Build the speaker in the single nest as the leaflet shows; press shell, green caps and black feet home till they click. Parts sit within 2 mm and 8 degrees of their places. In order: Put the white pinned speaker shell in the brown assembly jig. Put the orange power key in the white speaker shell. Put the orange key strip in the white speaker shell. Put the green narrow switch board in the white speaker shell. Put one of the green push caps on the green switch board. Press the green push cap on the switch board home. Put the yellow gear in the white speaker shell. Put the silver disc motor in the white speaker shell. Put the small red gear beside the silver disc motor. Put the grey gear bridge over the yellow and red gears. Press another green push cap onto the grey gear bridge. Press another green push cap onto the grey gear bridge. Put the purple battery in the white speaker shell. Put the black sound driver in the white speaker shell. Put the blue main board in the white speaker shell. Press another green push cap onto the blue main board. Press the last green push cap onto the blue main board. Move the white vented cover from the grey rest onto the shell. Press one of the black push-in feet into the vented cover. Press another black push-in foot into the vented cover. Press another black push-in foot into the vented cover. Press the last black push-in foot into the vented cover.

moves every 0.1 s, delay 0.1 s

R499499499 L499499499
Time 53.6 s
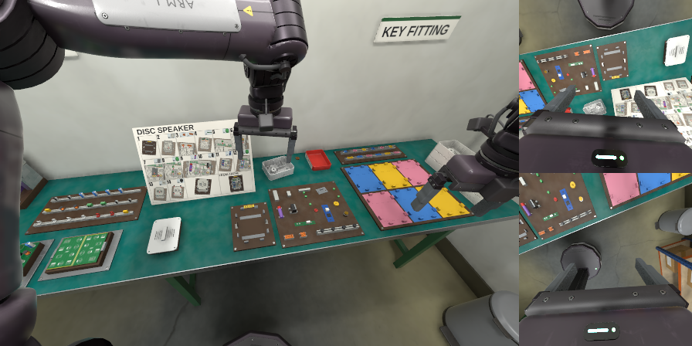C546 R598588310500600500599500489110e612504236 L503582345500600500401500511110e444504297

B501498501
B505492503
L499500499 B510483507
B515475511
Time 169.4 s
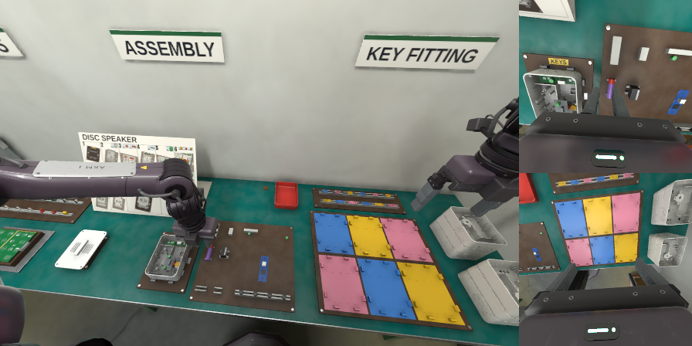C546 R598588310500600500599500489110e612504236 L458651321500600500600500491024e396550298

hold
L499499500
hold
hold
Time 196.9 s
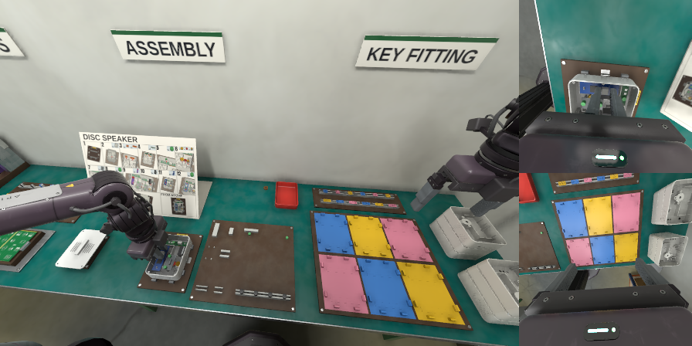C546 R598588310500600500599500489110e612504237 L424653314500600500509500600016e375553269

L500489499
L502485499500501500503
L512487500500504500500
L524491503500507500500
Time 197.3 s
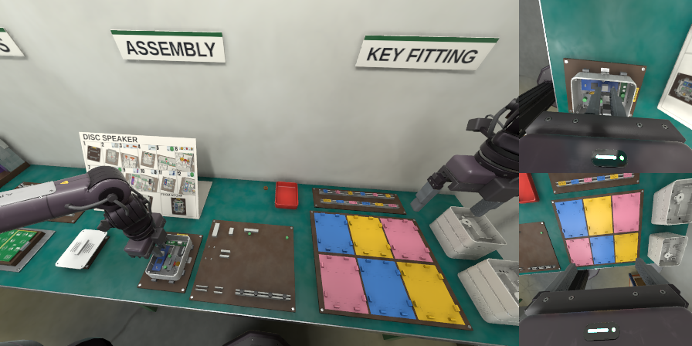C546 R598588310500600500599500489110e612504237 L424649314500600500509500600016e374552268

L539496506500511500500
L550499507500515500500
L557499508500517500500e536492552
L560499509500518500500e543491552
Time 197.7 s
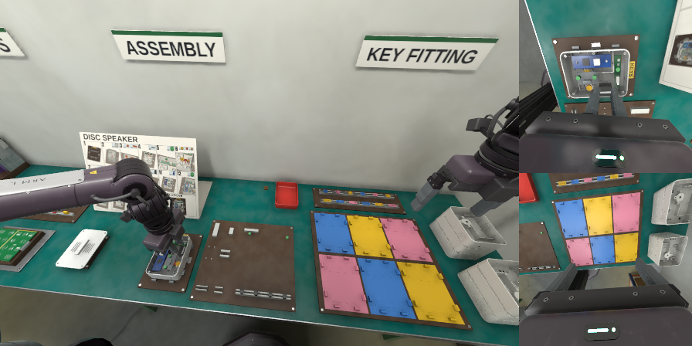C546 R598588310500600500599500489110e612504237 L440647317500600500526500597019e382550282

L561499509500519500500
L562499508500519499500
L561499508500518499500
L561499509501518499500e555498530
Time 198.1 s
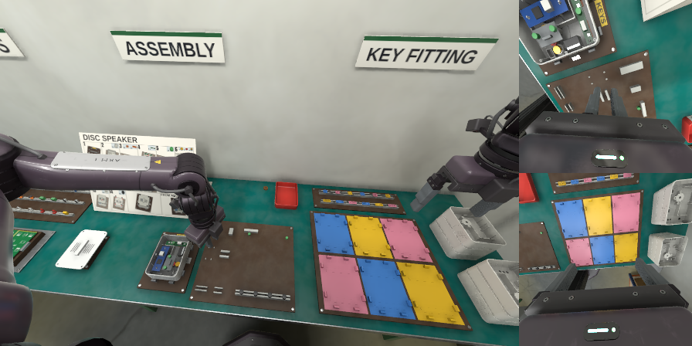C546 R598588310500600500599500489110e612504236 L466647321500600500552500586019e402549302

L561500509501519500500
L561499509500519500500
L561499508500518499500
L559501508501518499500
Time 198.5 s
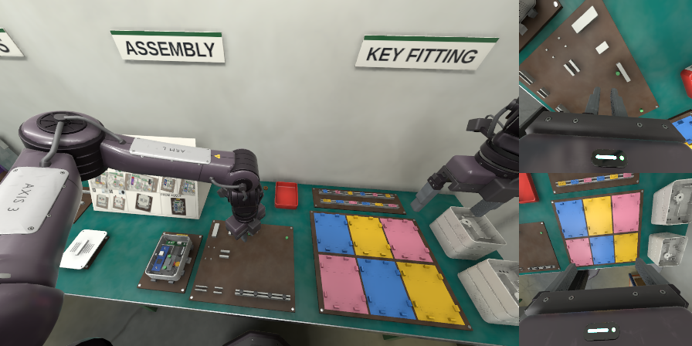C546 R598588310500600500599500489110e612504236 L497647326500600500576500565019e433549315

L553506508501517499500
L545510507500514499500e549505499
L533511504500510500500
L521508503501507500500
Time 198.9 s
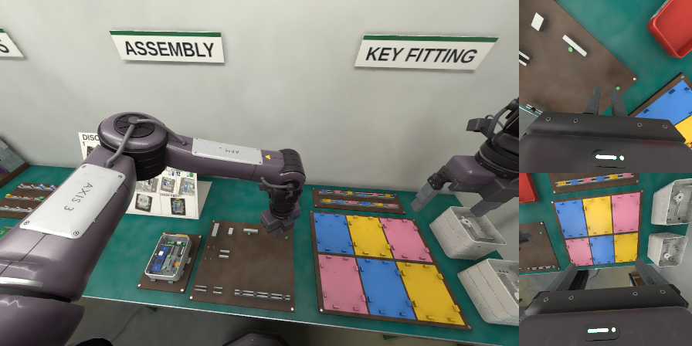C546 R598588310500600500599500489110e611504236 L519650329500600499589500546019e455551315

L509504501
L501500500
hold
hold
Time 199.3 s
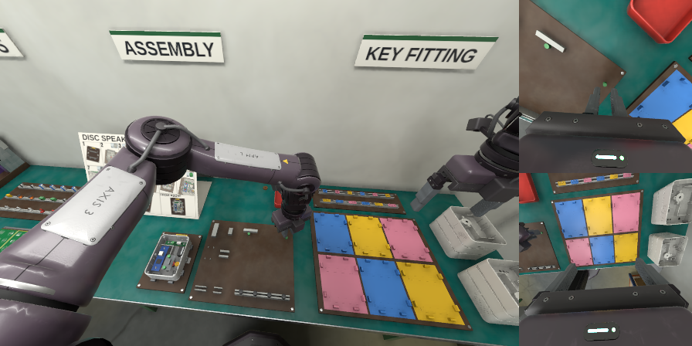C546 R598588310500600500599500489110e611504236 L523652330500600500591500542019e457552314

hold
hold
L498499499
L497499499
